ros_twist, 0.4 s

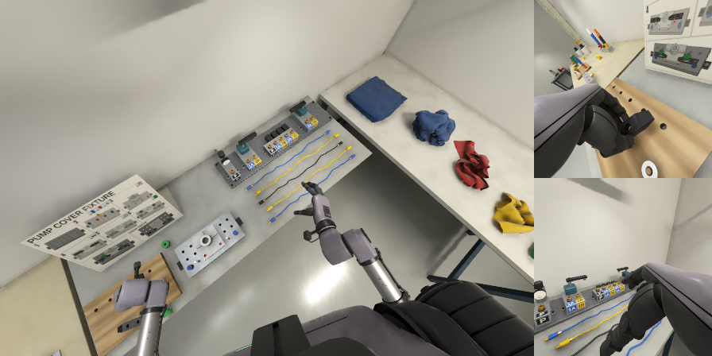R 342 -197 1090, 57 32 -75, 75 -57 33, 96, tips 15 -12 123, 26 105 124, 5 106 125, -16 106 122, -40 102 103. L 221 520 934, -1 0 -100, 6 -100 0, 22, tips 15 -27 124, 22 -65 125, 5 -65 125, -12 -42 56, -28 -39 51. Base. Camera 213 -17 1765, 35 -11 -93, -30 -95 0

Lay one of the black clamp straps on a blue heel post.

right_twist: {linear: {x: 0.000, y: 0.000, z: 0.000}, angular: {x: 0.00, y: 0.00, z: 0.00}}
right_gripper: {position: 0.096}
right_thumb: {thumb_x: 0.000, thumb_y: 0.000, thumb_z: 0.000}
right_index: {index_x: 0.000, index_y: 0.000, index_z: 0.000}
right_middle: {middle_x: 0.000, middle_y: 0.000, middle_z: 0.000}
right_ring: {ring_x: 0.000, ring_y: 0.000, ring_z: 0.000}
right_little: {little_x: 0.000, little_y: 0.000, little_z: 0.000}
left_twist: {linear: {x: 0.014, y: -0.120, z: 0.020}, angular: {x: -0.01, y: 0.00, z: -0.69}}
left_gripper: {position: 0.008}
left_thumb: {thumb_x: 0.000, thumb_y: 0.000, thumb_z: 0.000}
left_index: {index_x: 0.000, index_y: 0.000, index_z: 0.000}
left_middle: {middle_x: 0.000, middle_y: 0.000, middle_z: 0.000}
left_ring: {ring_x: 0.000, ring_y: 0.000, ring_z: 0.000}
left_little: {little_x: 0.000, little_y: 0.000, little_z: 0.000}
cmd_vel: {linear: {x: 0.000, y: 0.000}, angular: {z: 0.000}}
